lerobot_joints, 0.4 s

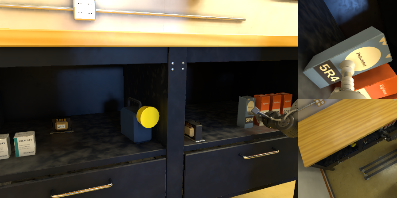R joints 24 73 -2 72 -109 75 -107, 568 -434 74, 0 -100 0, -26 0 97, 40. Torso joints 295. Base. Camera 1376 390 369, -35 -91 -22, -93 36 0
{"j1.pos": 23.6, "j2.pos": 72.7, "j3.pos": -2.0, "j4.pos": 71.9, "j5.pos": -109.3, "j6.pos": 74.6, "j7.pos": -107.3, "grip.pos": 100, "t1.pos": 294.6, "forward.pos": 0.0, "left.pos": 0.0, "turn_left.pos": 0.0}

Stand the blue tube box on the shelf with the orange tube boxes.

{"j1.pos": 22.7, "j2.pos": 71.9, "j3.pos": -1.8, "j4.pos": 73.7, "j5.pos": -108.8, "j6.pos": 75.6, "j7.pos": -106.6, "grip.pos": 100, "t1.pos": 294.8, "forward.pos": 0.2, "left.pos": 0.0, "turn_left.pos": 0.0}
